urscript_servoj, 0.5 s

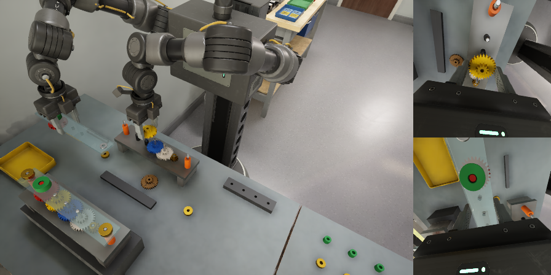R joints 122 20 -125 85 -70 31 -120, 589 -230 163, 0 0 -100, -100 -2 0, 49. L joints 119 -4 -106 99 -67 26 105, 445 -27 145, -1 1 -100, -100 -1 1, 58. Torso joints 679. Base. Camera 880 427 774, -60 -32 -73, -53 84 7
servoj([2.1255, 0.3553, -2.1811, 1.4896, -1.2168, 0.5434, -2.0920]) # right
rq_move(141) # right
servoj([2.0843, -0.0712, -1.8526, 1.7364, -1.1752, 0.4598, 1.8387]) # left
rq_move(121) # left
set_torso([0.679])
set_base([0.000, 0.000, 0.0000])

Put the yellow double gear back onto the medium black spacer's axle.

servoj([2.1270, 0.3568, -2.1807, 1.4909, -1.2171, 0.5437, -2.0922]) # right
rq_move(164) # right
servoj([2.0606, -0.1100, -1.8588, 1.7007, -1.1689, 0.4396, 1.8436]) # left
rq_move(144) # left
set_base([0.000, 0.000, -0.0004])
